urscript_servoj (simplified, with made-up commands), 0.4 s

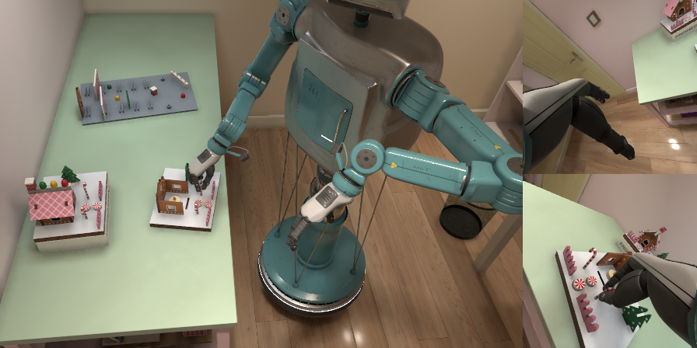R joints 13 23 -38 109 -7 -71 50, 448 -151 60, 9 1 -100, 99 -8 8, 0, tips 15 36 125, 16 54 126, 7 45 63. L joints 118 78 -114 137 60 -68 66, 412 294 313, 0 0 -100, -100 0 0, 96, tips 15 12 123, 21 -106 124, 4 -106 125. Torso joints 379. Base. Camera 907 698 1162, -43 -52 -73, -81 59 6
right: servoj([0.2308, 0.3986, -0.6700, 1.8969, -0.1143, -1.2399, 0.8684])
right: rq_move(255)
right: set_thumb([0.015, 0.036, 0.125])
right: set_index([0.016, 0.054, 0.126])
right: set_middle([0.007, 0.045, 0.063])
left: servoj([2.0636, 1.3533, -1.9817, 2.3837, 1.0475, -1.1882, 1.1440])
left: rq_move(0)
left: set_thumb([0.015, 0.012, 0.123])
left: set_index([0.021, -0.106, 0.124])
left: set_middle([0.004, -0.106, 0.125])
set_torso([0.379])
set_base([0.000, 0.000, 0.0000])

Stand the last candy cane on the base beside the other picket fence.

right: servoj([0.2308, 0.3985, -0.6703, 1.8951, -0.1151, -1.2384, 0.8687])
right: rq_move(229)
right: set_thumb([0.015, 0.027, 0.125])
right: set_index([0.015, 0.065, 0.125])
right: set_middle([0.007, 0.044, 0.067])
set_base([0.000, 0.000, 0.0001])
